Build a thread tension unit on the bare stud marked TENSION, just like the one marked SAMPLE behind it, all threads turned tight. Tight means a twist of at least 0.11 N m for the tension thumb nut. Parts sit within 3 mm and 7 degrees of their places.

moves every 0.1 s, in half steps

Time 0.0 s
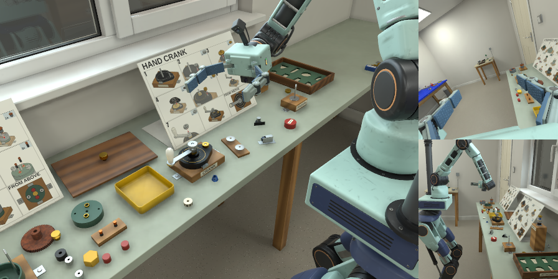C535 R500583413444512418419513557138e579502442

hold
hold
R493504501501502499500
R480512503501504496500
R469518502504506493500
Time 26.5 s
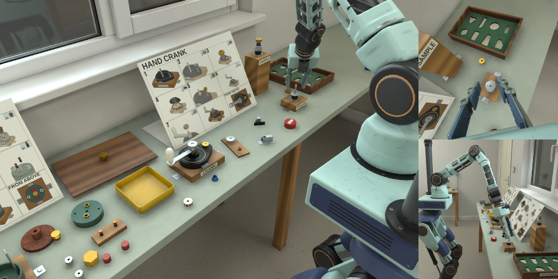C535 R577641540504588548600501490045e554517449

R457460456500482500500
R437496436500476500500
R434514430500476500500e536460476
R436514431500476500500e497476475
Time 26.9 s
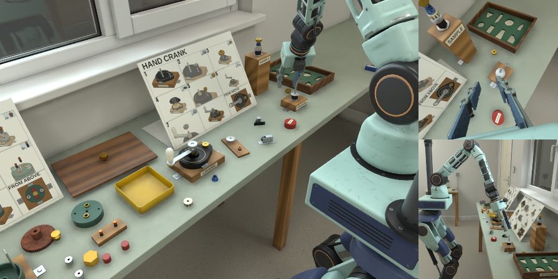C535 R566636528496587549600501506045e560506441

R430516428499474499500e458490468
R429516427499472499500e438498462
R429516427500472500500
R427514428501474501500
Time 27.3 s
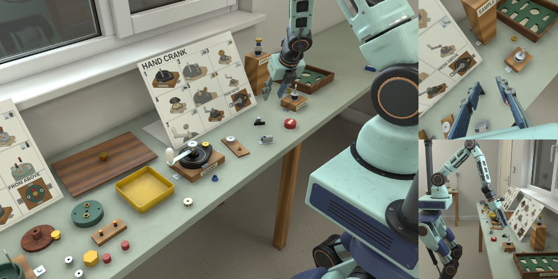C535 R550639512487587547597500526045e548505433

R426514427500474500500
R426514427500472500500
R427514428500472500500
R426516427499474501500
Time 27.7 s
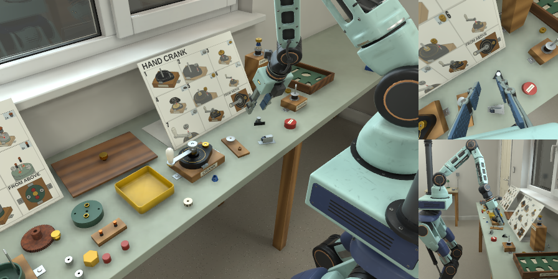C535 R534642496478587544589500545045e537506423

R429518430499474501500
R434518436500476500500
R444522448500484500500
R455528463
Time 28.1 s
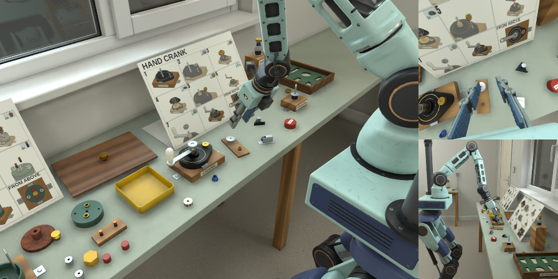C535 R520646482471587540581500559045e528508415

R468534478
R479534493
R490524498
hold
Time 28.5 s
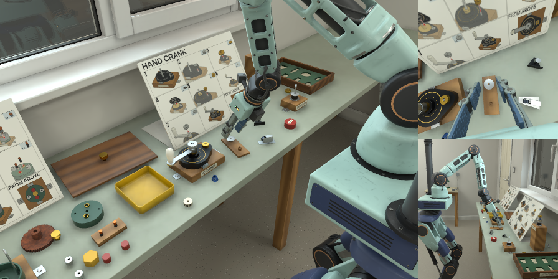C535 R515653479471587540581500559045e522514414

hold
hold
hold
R496510504
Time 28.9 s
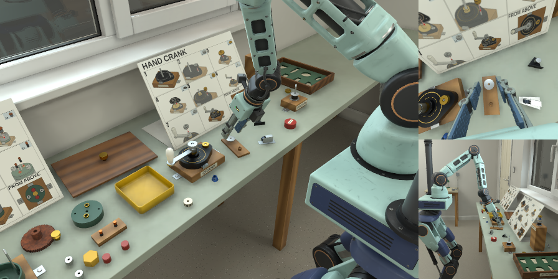C535 R514653479470587540580500559045e522514414

R493520507501500501500
R494524506
R497518503
R499510501
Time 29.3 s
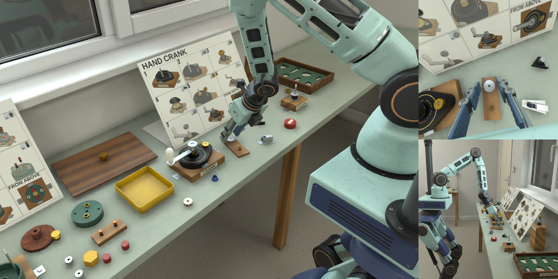C535 R513658481470586540581500559045e519519415

hold
hold
R500500500500500500477
hold
hold
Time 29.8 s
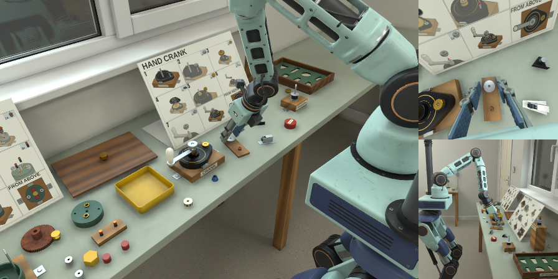C535 R513658481470586540581500559037e519520415

hold
hold
hold
hold
hold
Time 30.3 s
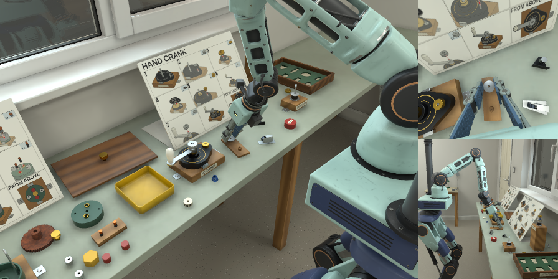C535 R513658481470586540581500559029e519520415

R508476506500504500500
R520454514500510500500
R545452534500520500500
R570464555500528500500
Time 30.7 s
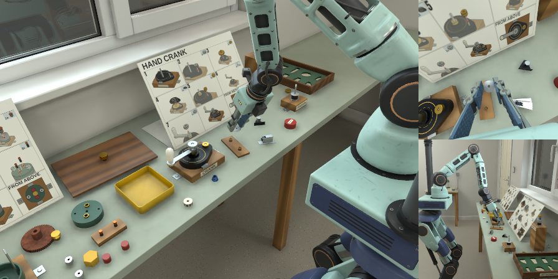C535 R520650486474586544587500550029e524513416

R585468565500530500500
R585470565500530500500
R584472563500530500500
R585472565501532499500
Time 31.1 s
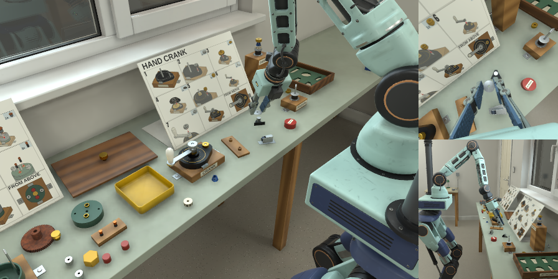C535 R539643501485587548596501529029e536507424

R587472563501532499500
R584470563500530500500
R587470563500530500500
R586472562499530499500
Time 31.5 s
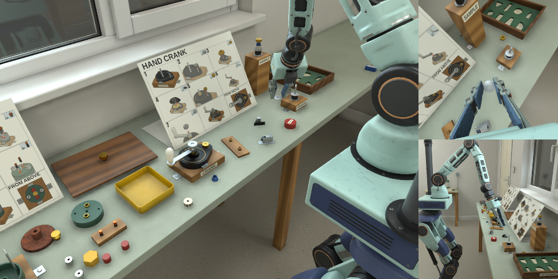C535 R558637514497587550600500506029e550503432

R581476563500530500500
R578478563500528500500
R564486557501518499500
R549496550501508499500
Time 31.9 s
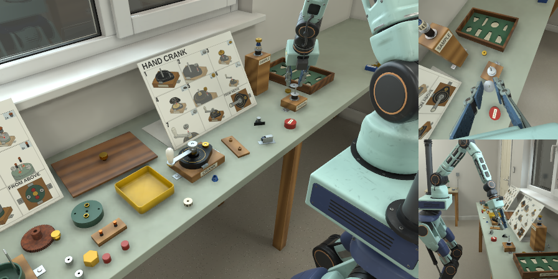C535 R574633528506587550599500489029e569501440

R532510544
R521514538
R508512520
R500502506501500501500
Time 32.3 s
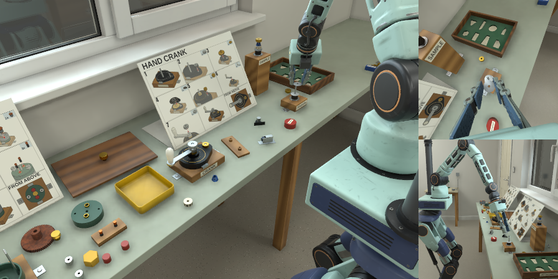C535 R577635534506587550599500488029e577505446

hold
R500500500
hold
hold
hold
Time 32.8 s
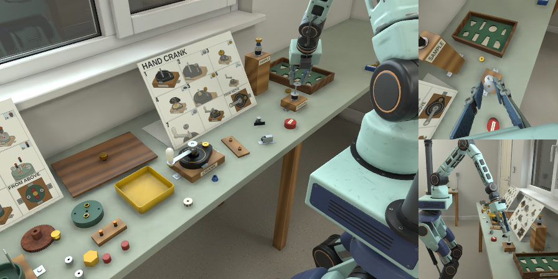C535 R577635534506586550599500488029e576505446

R503502517
R504504535
R505506537
R504506527
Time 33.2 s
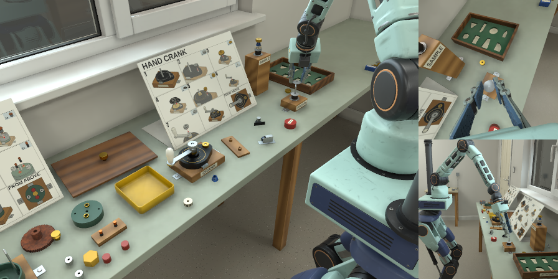C535 R578636540506587549599500488029e582508449

R503508514
R501512504
R500516500
R499514499
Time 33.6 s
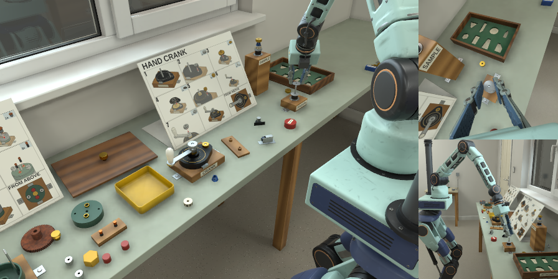C535 R578639541506587550599500488029e581511451

hold
R500502500
hold
hold
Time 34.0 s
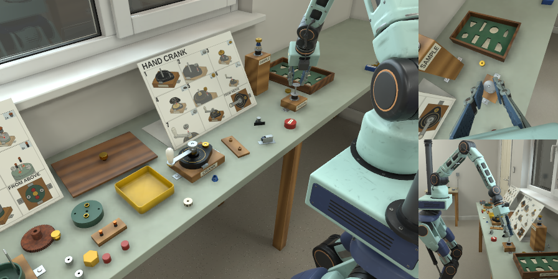C535 R578640541506586550599500488029e580511452

R500516500
R500532500
R500538500
R500534500
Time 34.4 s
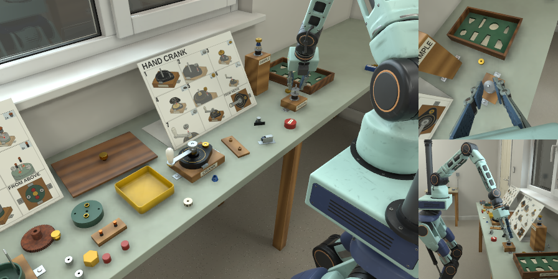C535 R578645541506587550599500488029e576515454

R500526500500500500504
R500514500
hold
R501504501
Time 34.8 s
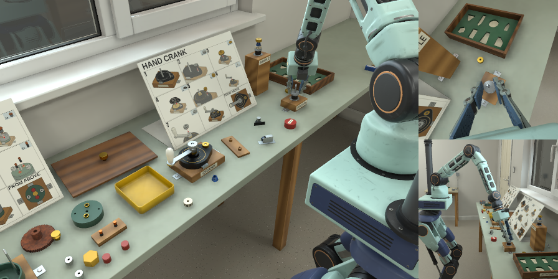C535 R578649541506586550599500488029e573517455

hold
hold
hold
hold
R500500500500500500515
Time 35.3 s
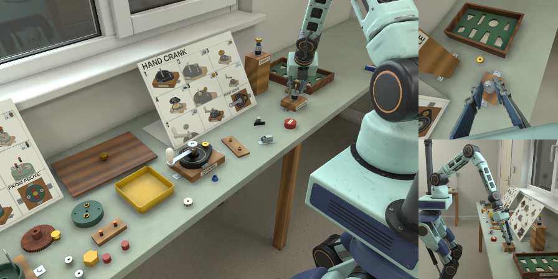C535 R578649541506587550599500488029e573517455

hold
hold
hold
hold
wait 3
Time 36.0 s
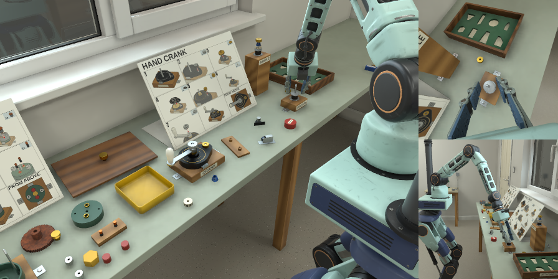C535 R578649541506587550599500488044e573517455

R500472500
R499444499
R490428487500496500500
R478436471500490500496
